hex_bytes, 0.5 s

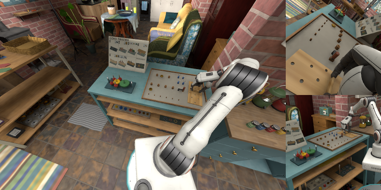R 454 609 540, -4 100 2, -94 -5 33, 26, tips 21 33 176, 21 98 178, 9 61 96, -14 57 86, -30 57 77. Base. Head -6 51. Camera 645, 0 78 62, 100 0 0

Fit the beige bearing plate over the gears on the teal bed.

7FF80F6AE7FD80380DEAF8008008008008008008018157C17F88137CD7F48167CD800800800800800
